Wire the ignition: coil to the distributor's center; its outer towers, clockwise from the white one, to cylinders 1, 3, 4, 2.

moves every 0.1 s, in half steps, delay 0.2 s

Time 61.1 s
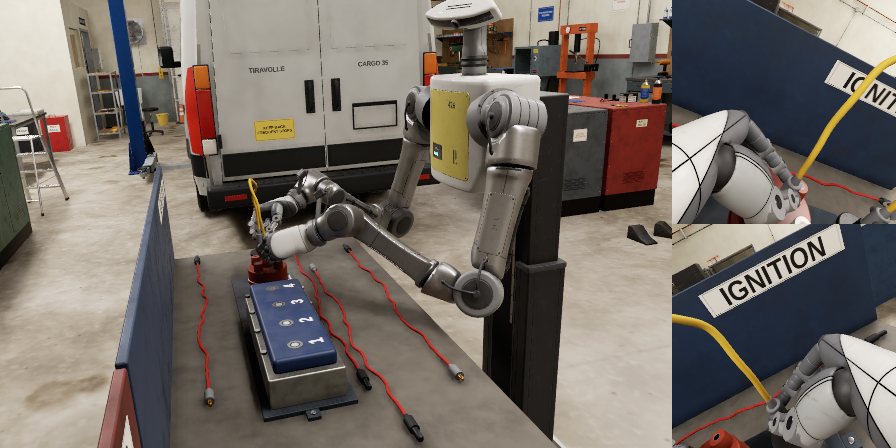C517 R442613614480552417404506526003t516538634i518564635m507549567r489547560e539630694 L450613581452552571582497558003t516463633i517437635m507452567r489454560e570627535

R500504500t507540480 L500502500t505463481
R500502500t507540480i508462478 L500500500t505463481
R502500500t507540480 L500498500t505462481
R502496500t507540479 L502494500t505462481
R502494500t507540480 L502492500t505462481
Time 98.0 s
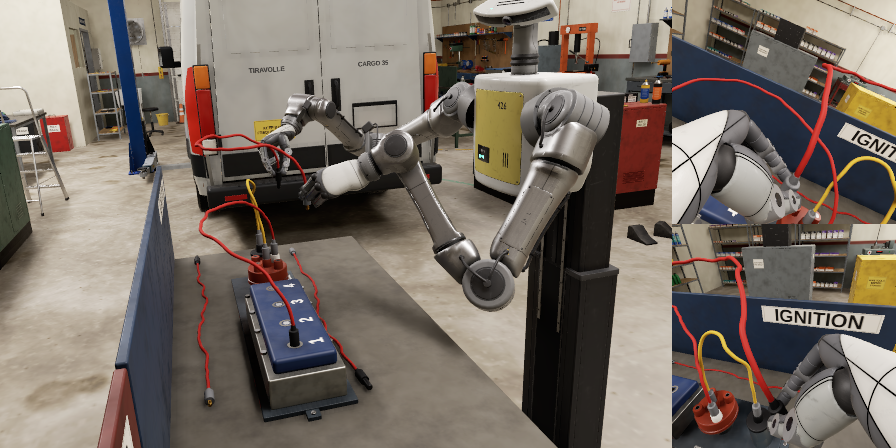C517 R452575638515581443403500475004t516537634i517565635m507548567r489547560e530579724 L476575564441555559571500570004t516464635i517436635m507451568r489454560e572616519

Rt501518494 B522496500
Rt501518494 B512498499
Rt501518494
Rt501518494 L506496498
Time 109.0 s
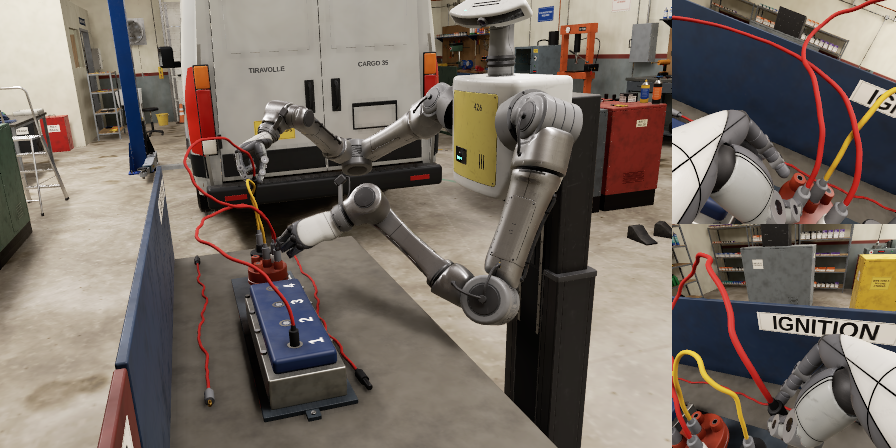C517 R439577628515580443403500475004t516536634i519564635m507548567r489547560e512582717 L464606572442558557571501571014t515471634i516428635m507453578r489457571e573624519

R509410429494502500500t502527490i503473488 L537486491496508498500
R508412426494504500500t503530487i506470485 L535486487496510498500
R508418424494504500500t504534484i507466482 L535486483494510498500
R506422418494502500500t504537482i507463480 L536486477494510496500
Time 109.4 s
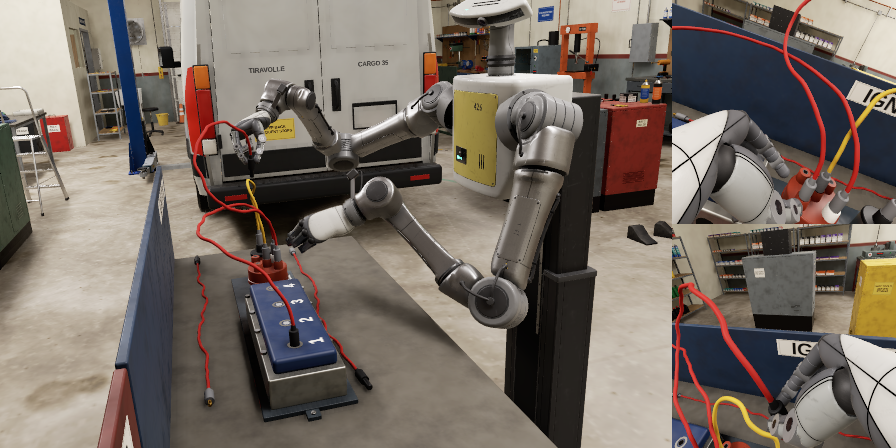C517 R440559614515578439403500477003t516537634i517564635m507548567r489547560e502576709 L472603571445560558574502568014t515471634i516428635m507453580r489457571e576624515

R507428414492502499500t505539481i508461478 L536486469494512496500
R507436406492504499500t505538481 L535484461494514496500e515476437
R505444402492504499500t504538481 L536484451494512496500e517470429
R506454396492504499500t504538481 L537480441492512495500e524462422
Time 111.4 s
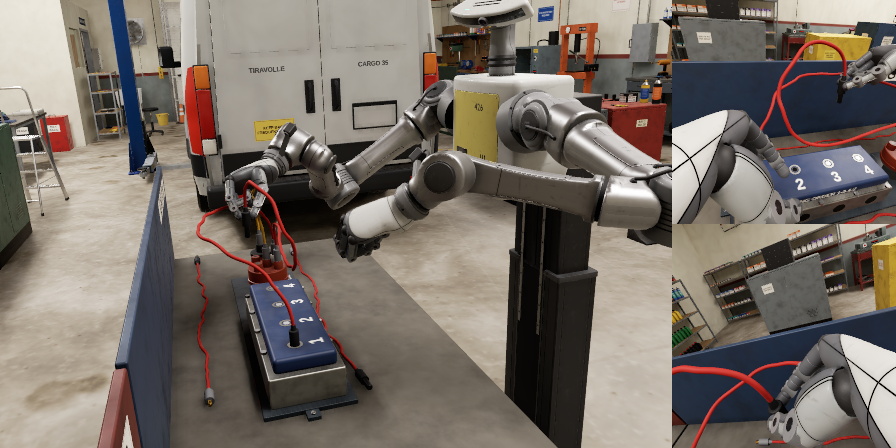C517 R450576526509559420401500489003t516537634i518564635m507548567r489547560e495589643 L504584493482580557596501529014t515471634i516428635m507453580r489457571e624558453

R544594503494502500500t501518494m500500501r500499500e543554521 L518484449
R545578509496502500500t501518494r500500501e547554516 L517486459
R541562511496502498500t501518494e541544513 L516490469498500500500
R525552508t502519494e519522515 L509494483
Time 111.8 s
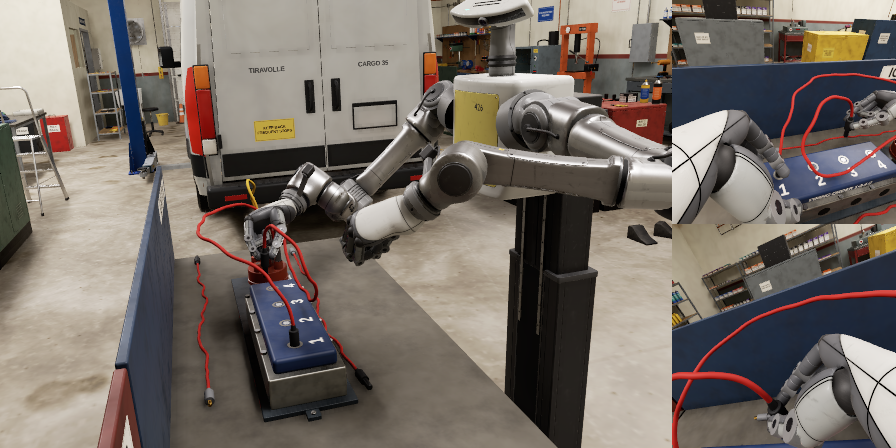C517 R458597524507557418400499490004t516536634i518564635m507549567r489547559e504601647 L507581481485581557597500526014t515471634i516428635m507453580r489457571e628550452

R508542505t502519494e499502516
R500524504t502519494
Rt502519494
Rt502519493
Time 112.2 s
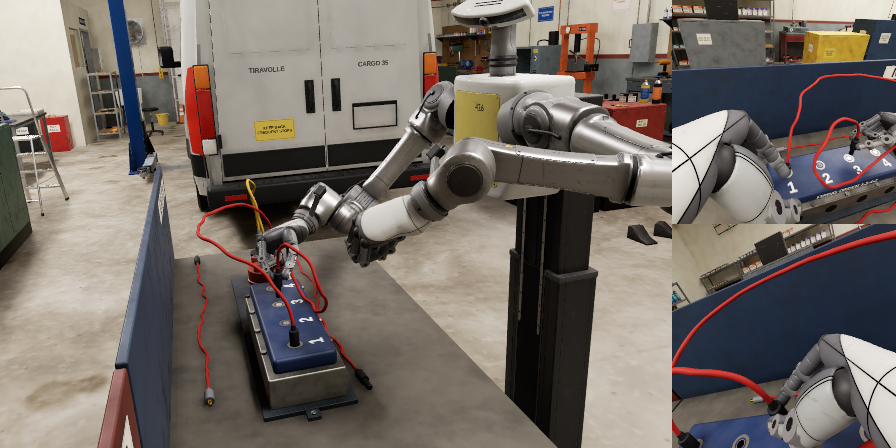C517 R463607525507556417400500491004t516536634i518564635m507549567r489547560e510607650 L509580477485581556597500526014t515471634i516428635m507453580r489457571e630549453

Rt502519493
Rt502519493
Rt502519494
R498498504t502519494 L502498506
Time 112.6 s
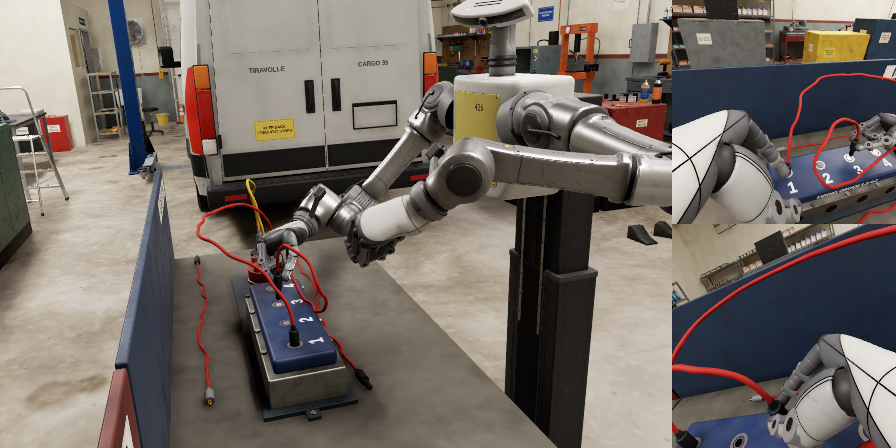C517 R463607525507556417400500491004t516536634i518564635m507549567r489547560e509607651 L509580477485581556597500526014t515471634i516428635m507453580r489457571e630549453

R498498506t502519494 L501496508
R500496506
hold
hold
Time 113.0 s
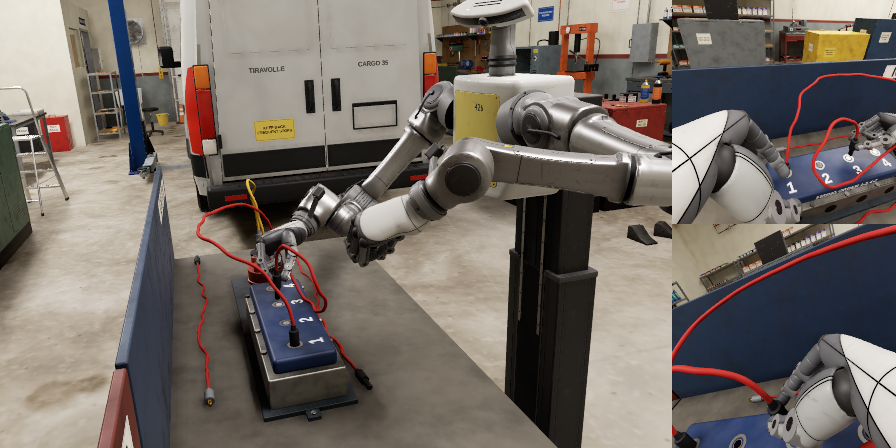C517 R462607526507556417400500491004t516536634i518564635m507549567r489547560e509607651 L509580478485581556597500526014t515471634i516428635m507453580r489457571e630549453

hold
R502504504496500498500 L502498502
R500508504492500493500
R500510504493500491500
R502508504494500496500
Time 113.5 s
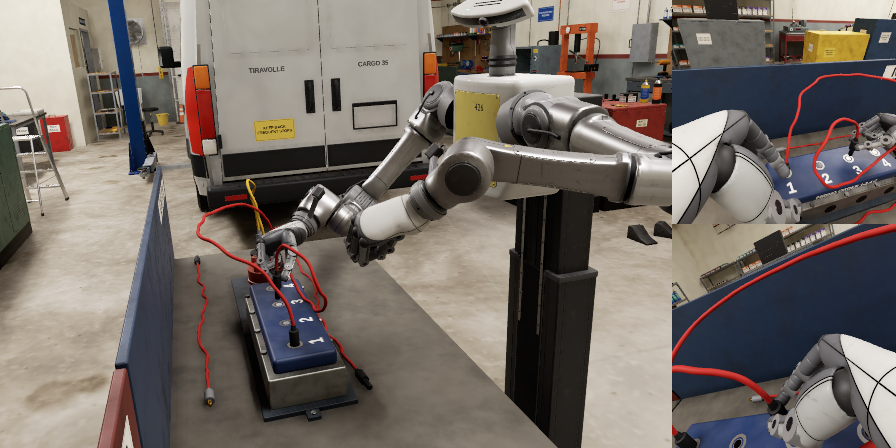C517 R462608526508554416400501491004t516536634i518564635m507549567r489547560e510607651 L509580478485581556597500526014t515471634i516428635m507453580r489457571e630549453

R502512504496500498500
R502514502
R502514502
R500514502
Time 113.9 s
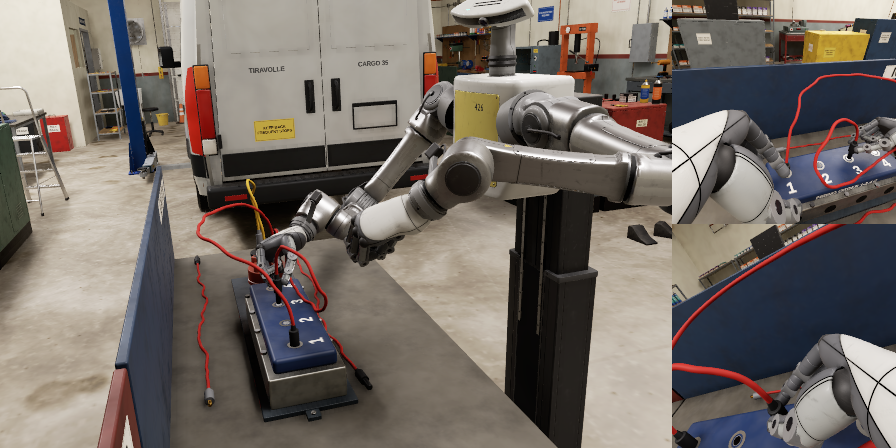C517 R462610526510551415400504491004t516536634i518564635m507549567r489547560e512609652 L509580478485581556597500526014t515471634i516428635m507453580r489457571e630549453

R500514502
R502514502
R502518504t504523491i503477490
R500522502t505527489i504474488
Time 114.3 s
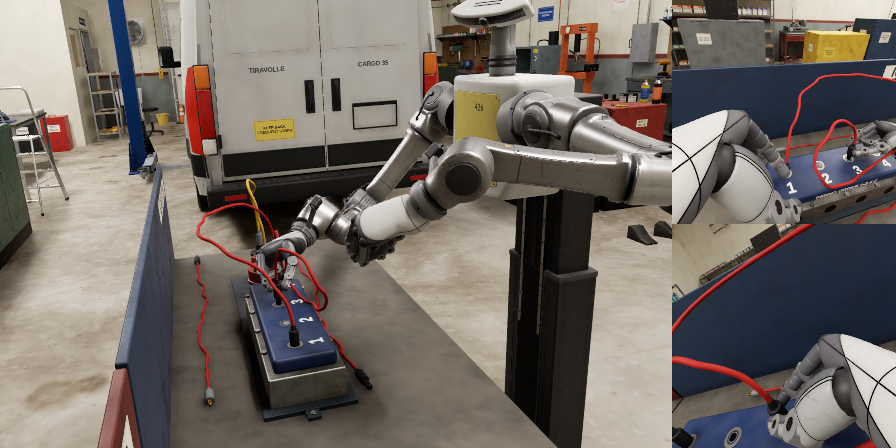C517 R462613526510551414400504491004t516536634i518564635m507549567r489547560e513610652 L509580478485581556597500526014t515471634i516428635m507453580r489457571e630549453

R500528502t505531487i506470486e502502498
R500524502t506534484i507467483e502502498
R500528502t506538481i508464480
R500532502t505539480i508462479
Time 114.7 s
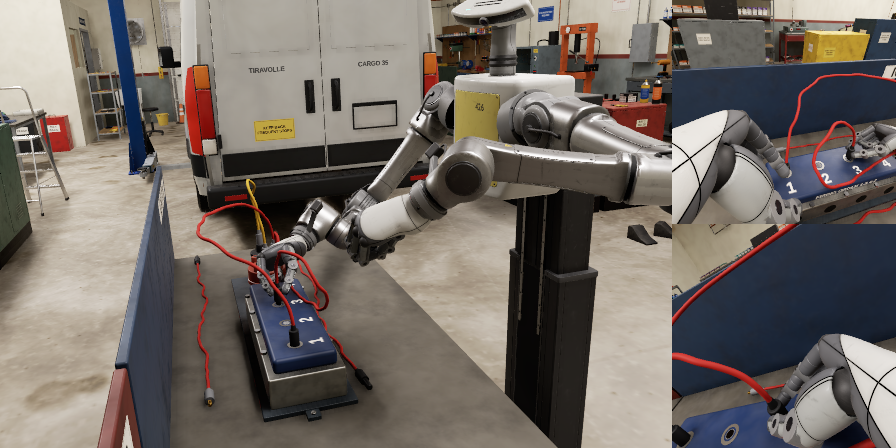C517 R462615526510550414400504491003t516537634i517564635m507549567r489547560e514611652 L509580478485581556597500526014t515471634i516428635m507453580r489457571e629549453

R498532500t505539480
Rt505539480
Rt505539480
Rt505539480
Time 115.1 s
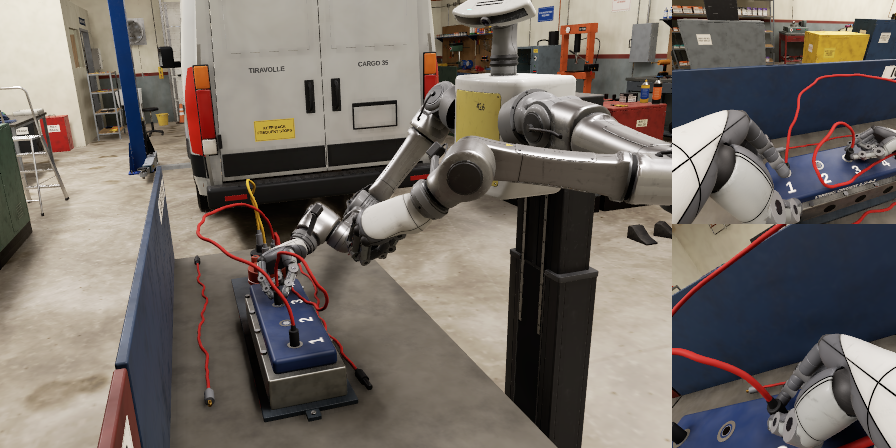C517 R462618526510550414400504491003t516537634i517564635m507549567r489547560e514611652 L509580478485581556597500526014t515471634i516428635m507453580r489457571e629549453

Rt505539480
Rt505539480
Rt505539480
Rt505539480
R500512502t505539480
R500506502t505539480
R500502502t505539480
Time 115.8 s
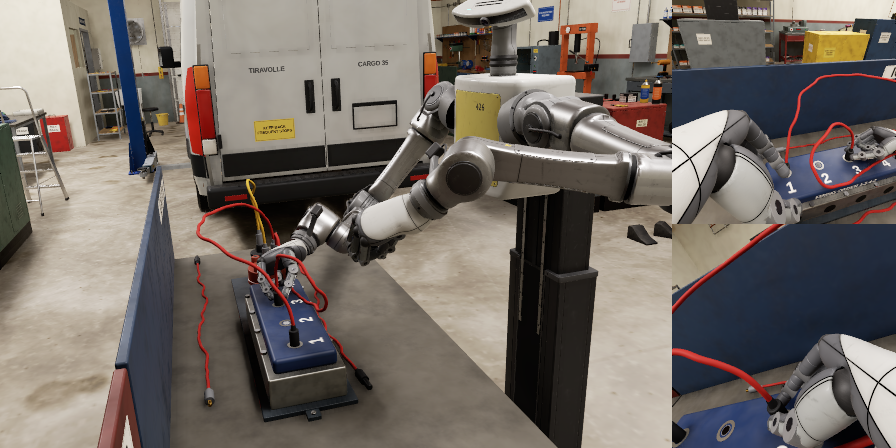C517 R462617526510550414400504491003t516537634i517564635m507549567r489547560e515612651 L509580478485581556597500526014t515471634i516428635m507453580r489457571e629549453

R500500502t505539480
R502496502t505539480
R502494502t505539480
R502494502t505539480
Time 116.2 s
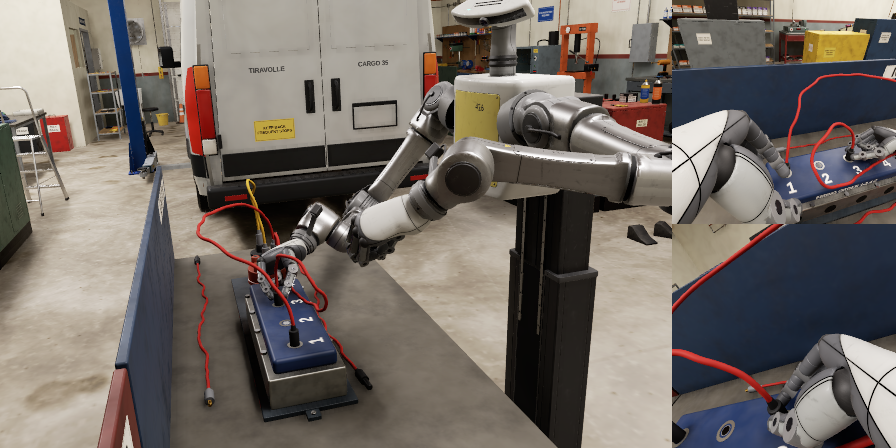C517 R462617526510551414401504491003t516537634i517564635m507549567r489547560e514611652 L509580478485581556597500526014t515471634i516428635m507453580r489457571e629549453

Rt504536483i507465482
Rt505539480i508462479
Rt505539480
Rt504532485i506468484
Rt501513496i502487496
Rt500499500i500501500
hold
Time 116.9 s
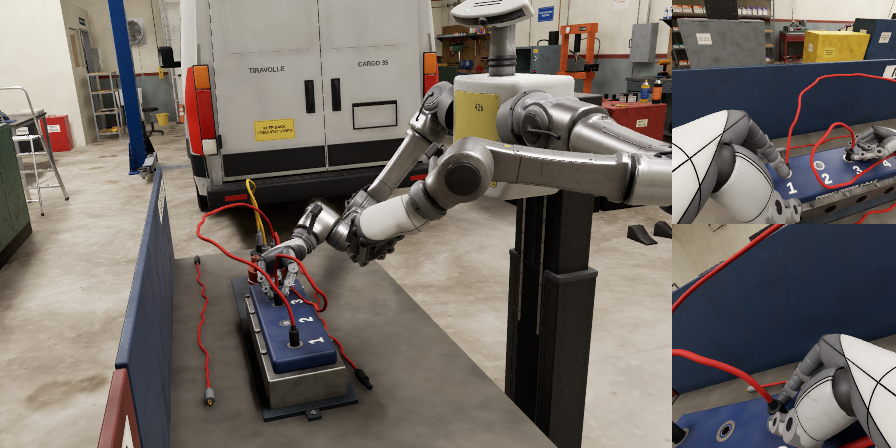C517 R462617526510551415400504491003t516537634i517564635m507549567r489547560e514611652 L508580478485581556597500526014t515471634i516428635m507453580r489457571e630549453

hold
Rt500500499i500500499
Rt500498500i500502500
Rt499493500i499506500m500500502r500499503
Ri499506500m500498507r500497506
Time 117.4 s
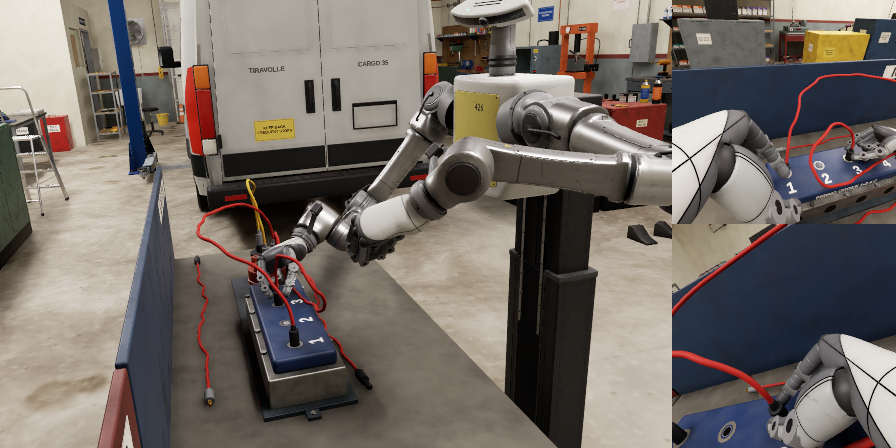C517 R462617526510551415400504491007t516535634i517567636m507549567r489547560e514611652 L509580478485581556597500526014t515471634i516428635m507453580r489457571e630549453

Rt499496500i499503500m500499505r501497507
R502496506t500499500m500499507r500498507 Lt500502500i500498500
R499488518t500501500i500499500m500501504r500499505 Li500497500
R500476532m500501504 L500498504
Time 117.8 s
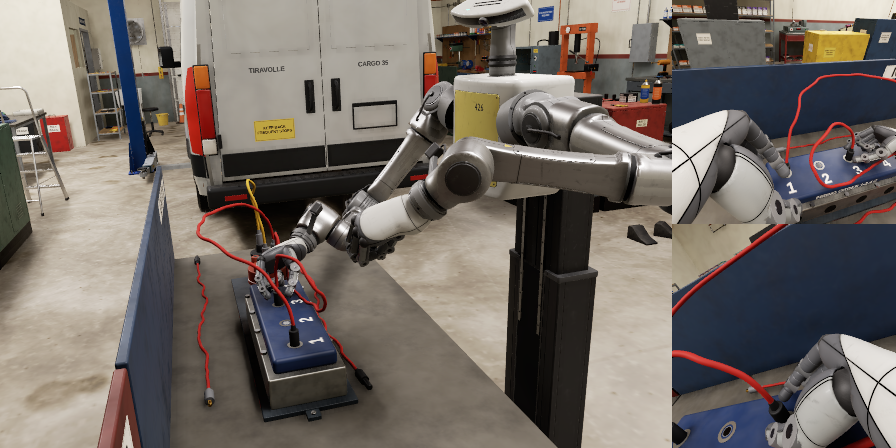C517 R462617526510551415400504491015t515529634i516572635m507548572r489545564e514611652 L509580478485581556597500526014t515471634i516428635m507453580r489457571e630549453

R509470543m500500502r500500502 L490498505496502500500t500501500
R522470548m500500502e493496544 L475498506492502499500
R550472550m500500502 L460488505486502497500
R580478550m500500502 L447474506480504496500
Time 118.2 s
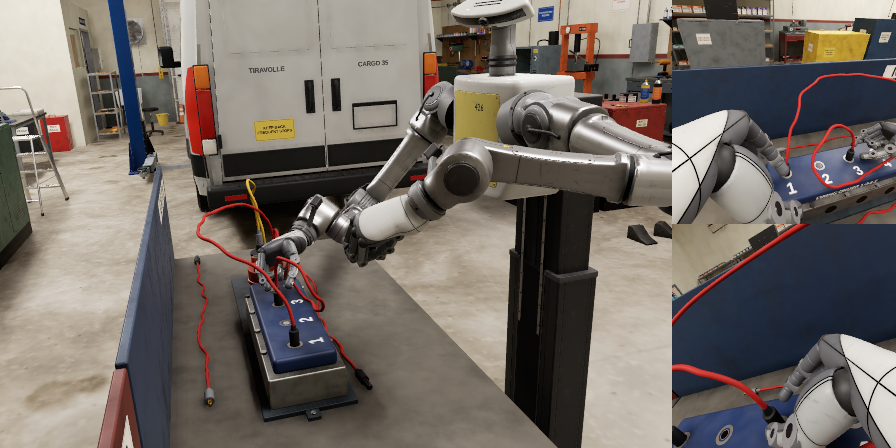C517 R462614530510551415400504491015t515529634i516572636m507548577r489543570e513611656 L508580478485581556597500526018t515473634i517426635m507453580r489457571e628549452

R594480557500498500500e536526549 L439460507476506498500
R591478567t500498500i500501500m500499501e534520557 L435456507474506498500
R570474582t500497500i500502500m500499501e527508572 L425458508472504498500
R543472594e518496586 L419464510470506498500
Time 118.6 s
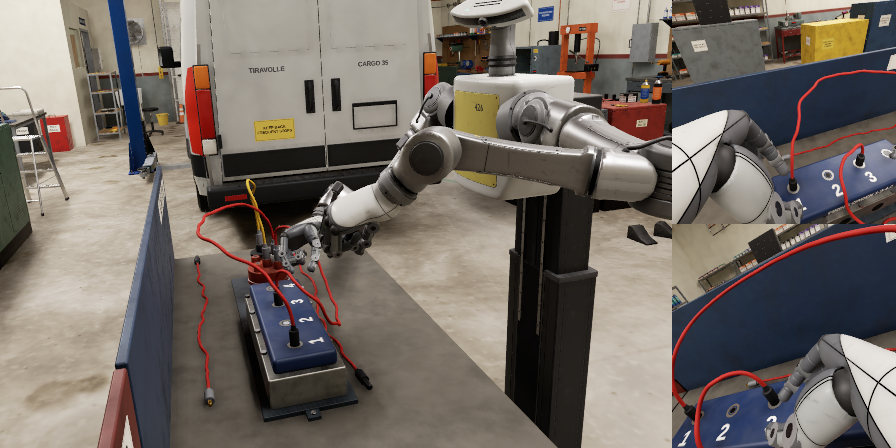C517 R476608541509551415400504492014t515529634i516572636m507548579r489543571e518615667 L497576478489588545597501522018t515473634i517425635m507453580r489457571e615546450

R508472603e505478597 L419474510470506498500
R480474607i500501500e494462604 L423486510472506498500
R458474603504498500500e480444603 L433496509474504498500
R447478596510498503500e469428594 L443504508476504498500
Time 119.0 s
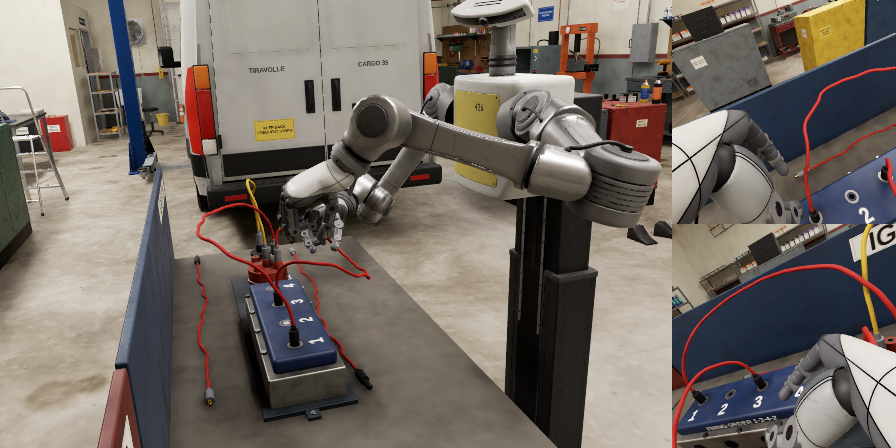C517 R485603560509551415400504491018t515527634i516574636m507547580r489543571e523615684 L481570478493596527598502518018t515473634i517425635m507453580r489457571e593548451

R435480589518498503500 L449512506480504498500
R429482585524498504500 L453518506482504499500
R424484582528498506500 L456522505482504499500
R422486580530498506500 L460524505484504501500
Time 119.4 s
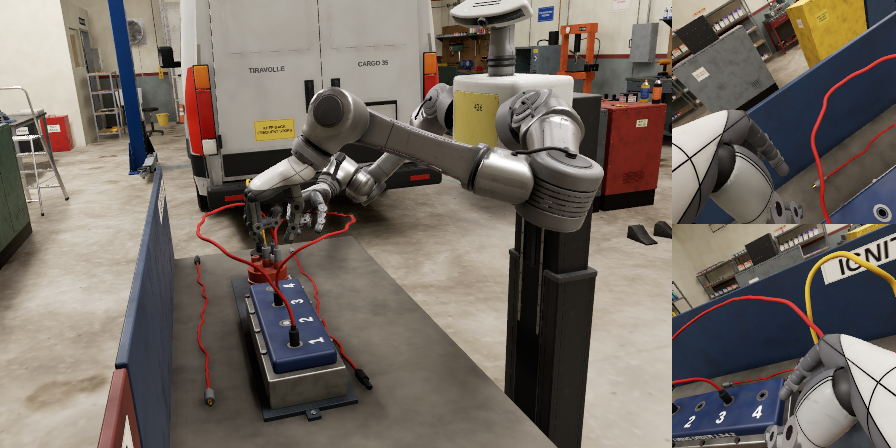C517 R474599580510557418401503490018t515527634i516574636m507547580r489543571e518601704 L468571478496599511599502514018t515473634i517425635m507453580r489457571e577549455

R420488580534496507500 L461526507486502501500
R418490580534498507500r501500501e465396535 L463528507486502499500
R416494582535498509500 L465530505484502499500
R411498584535500509500i498505501 L465532507486504499500
